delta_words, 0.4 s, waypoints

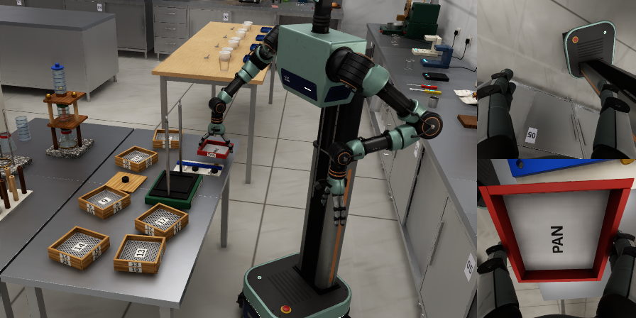R -70 1021 2115, 0 100 0, -97 0 23, 126, tips 0 -81 141, 12 84 140, -12 84 140. L 385 922 1423, 0 100 0, -22 0 98, 126, tips 0 75 145, 12 -74 147, -12 -74 147. Base. Camera 1085, 2 45 89, 100 -4 0

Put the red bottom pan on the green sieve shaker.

R left 11 up 16 near 105 ccw 2t500529509i500477508m500477508 L right 0 tipaway 0 B500500500
